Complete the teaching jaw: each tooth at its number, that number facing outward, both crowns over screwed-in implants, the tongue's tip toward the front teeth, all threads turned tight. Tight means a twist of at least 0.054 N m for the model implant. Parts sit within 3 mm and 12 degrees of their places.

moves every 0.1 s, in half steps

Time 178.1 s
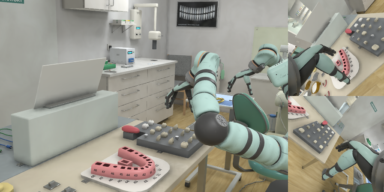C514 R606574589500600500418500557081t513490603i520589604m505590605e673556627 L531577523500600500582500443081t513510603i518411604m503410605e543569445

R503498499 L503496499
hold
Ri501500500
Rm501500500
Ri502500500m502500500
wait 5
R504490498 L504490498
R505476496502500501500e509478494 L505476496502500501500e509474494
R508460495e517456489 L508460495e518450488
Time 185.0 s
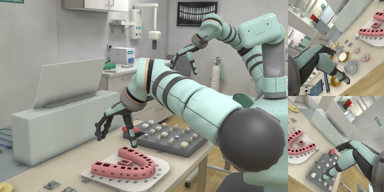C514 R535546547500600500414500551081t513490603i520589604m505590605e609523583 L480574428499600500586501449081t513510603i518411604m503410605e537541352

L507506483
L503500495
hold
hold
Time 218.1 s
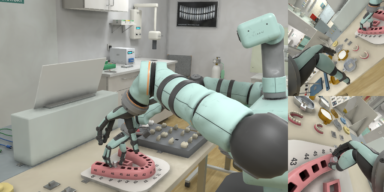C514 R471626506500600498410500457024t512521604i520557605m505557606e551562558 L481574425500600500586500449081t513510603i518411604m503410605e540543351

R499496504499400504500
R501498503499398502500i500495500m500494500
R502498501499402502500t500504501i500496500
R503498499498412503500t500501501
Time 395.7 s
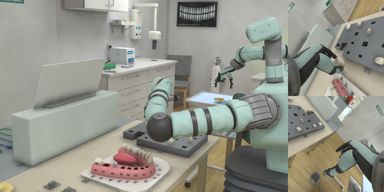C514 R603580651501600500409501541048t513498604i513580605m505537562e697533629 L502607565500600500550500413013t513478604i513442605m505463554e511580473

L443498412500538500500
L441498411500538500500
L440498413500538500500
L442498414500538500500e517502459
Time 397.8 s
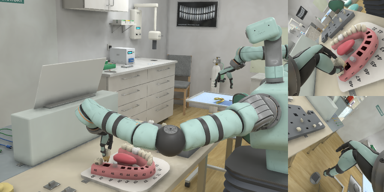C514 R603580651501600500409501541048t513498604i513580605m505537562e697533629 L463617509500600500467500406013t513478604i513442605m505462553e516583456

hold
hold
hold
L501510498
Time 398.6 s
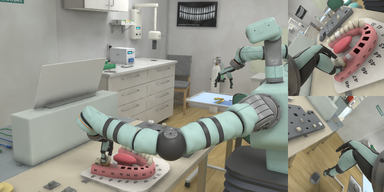C514 R603580651501600500409501541048t513498604i513580605m505537562e697533629 L463624509499600500467499406013t513478604i513442605m505462553e517586456

L503518499
L503512499
L503506499t502487497i501513497
Lt500496499i500504499
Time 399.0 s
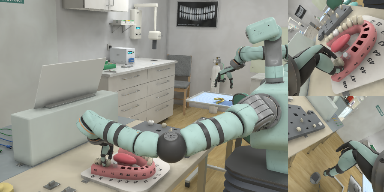C514 R603580651501600500409501541048t513498604i513580605m505537562e697533629 L463627509499600500467499406014t513478604i513442605m505462553e517588456

L503496499t500501500i500499500
Lt500501500
Lt500502500i501498500
Lt500502500i500498500
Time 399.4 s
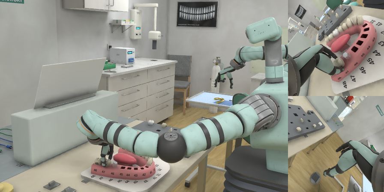C514 R603580651501600500409501541048t513498604i513580605m505537562e697533629 L463627509499600500467499406017t513481604i513439605m505462553e517588456

Lt500503500i500496500
L501496498i500498500
L501482498t500504500m500501503
L503458499t500502500i500501500m500501506
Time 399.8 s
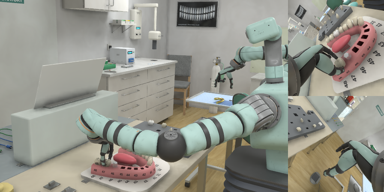C514 R603580651501600500409501541048t513498604i513580605m505537562e697533629 L463624509499600500467499406021t512484604i513437605m505463555e517587456

L511444517502494501500m500501506
L523440541502484501500i499500500m500500505
L535448564500476500500m500500504
L543466581501472498500
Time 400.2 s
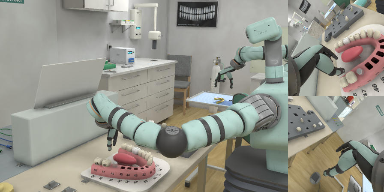C514 R603580651501600500409501541048t513498604i513580605m505537562e697533629 L468613520499600499480499402021t512484604i512437605m505464561e517583454

L548482591501472498500
L550490595501472498500
L550494595503470499500
L548496594502470501500
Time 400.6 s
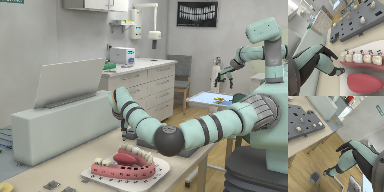C514 R603580651502600500409501541048t513498604i513580605m505537562e697533629 L479612541499600499502499400021t512484604i512437605m505464562e516584457

L550498595502470501500
L550498595503470499500
L550496595503470499500
L550496595502470501500
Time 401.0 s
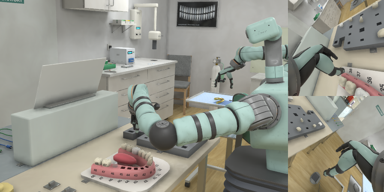C514 R603580651502600500409501541048t513498604i513580605m505537562e697533629 L490612562500600499525499403021t512484604i512437605m505464562e512584468

L550496595502470501500e488508581
L550496595502470501500
L550498595502470501500
L550498592502470501500
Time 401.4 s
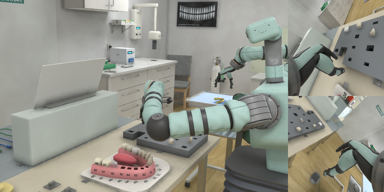C514 R603580651502600500409501541048t513498604i513580605m505537562e697533629 L500612583500600499546499411021t512484604i512437605m505464562e510584487

L550496592502470501500
L548496594502470501500
L548498594502470501500
L551498593502470501500
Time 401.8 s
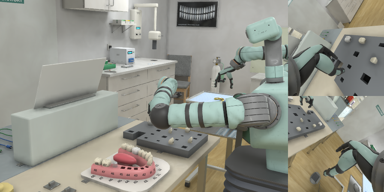C514 R603580651502600500409501541048t513498604i513580605m505537562e697533629 L511612604500600499565499424021t512484604i512437605m505464562e514581510

L550498592502468501500
L550502592502470501500
L545510585502472501500
L539520571502474501500
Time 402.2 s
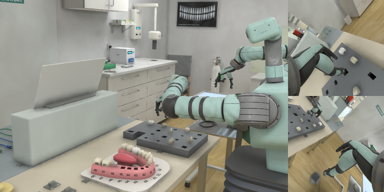C514 R603580651501600500409501541048t513498604i513580605m505537562e697533629 L521614623501600499580499441021t512484604i512437605m505464562e526578533

L528528549502480501500
L517534525501488503500
L506524509
L502508501
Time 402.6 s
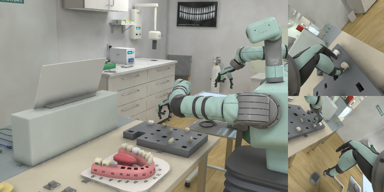C514 R603580651501600500409501541048t513498604i513580605m505537562e697533629 L524620629500600499585500447021t512484604i512437605m505464562e534580542

hold
L502498497
hold
L501506496
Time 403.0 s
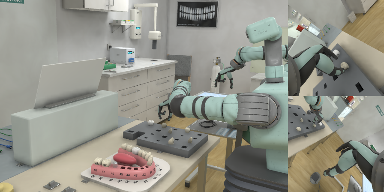C514 R603580651501600500409501541048t513498604i513580605m505537562e697533629 L524620629500600500585500447021t512484604i512437605m505464562e534580542

L501520496
L501528496
L501528496t500499500
L501522496t500495500i500504500
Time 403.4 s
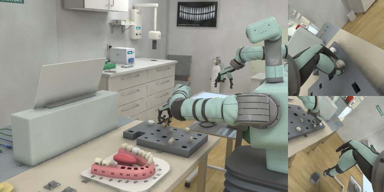C514 R603580651501600500409501541048t513498604i513580605m505537562e697533629 L524627629500600500585500447021t512484604i512437605m505464562e535583541

L499514497
L501508498t500495500i500504500
L502504497t500496500i500504500
Lt500496500i500504500
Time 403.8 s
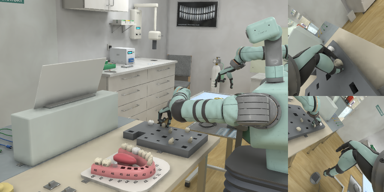C514 R603580651501600500409501541048t513498604i513580605m505537562e697533629 L524629629500600500585500447013t513478604i512442605m505464562e535585541

Lt500496500i500504500
Lt501500500i500501500
Lt501495499i501505499m500500499
Lt501489497i502511497m500500497
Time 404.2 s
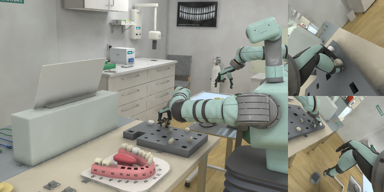C514 R603580651501600500409501541048t513498604i513580605m505537562e697533629 L524629629500600500585500447010t513477604i513444605m505464562e535585541

Lt501485496i502514496
Lm500500497
L499496494t501486496i502514496m500500497
hold
